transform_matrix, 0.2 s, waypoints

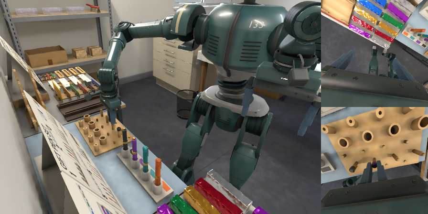R 353 -393 839, 1 0 -100, -30 -95 0, 15. L 371 200 1101, 0 0 -100, 0 -100 0, 110. Base. Camera 837 224 1355, -70 -51 -51, -60 80 2
right matrix: 0.954 -0.299 0.005 0.353 -0.299 -0.954 0.001 -0.393 0.005 -0.002 -1.000 0.839; gripper: 0.015
left matrix: 1.000 0.002 0.000 0.371 0.002 -1.000 0.000 0.200 0.000 0.000 -1.000 1.101; gripper: 0.110
base: 0.000 0.000 0.000

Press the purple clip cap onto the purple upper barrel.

right matrix: 0.954 -0.299 0.006 0.354 -0.299 -0.954 0.001 -0.393 0.005 -0.002 -1.000 0.839; gripper: 0.000
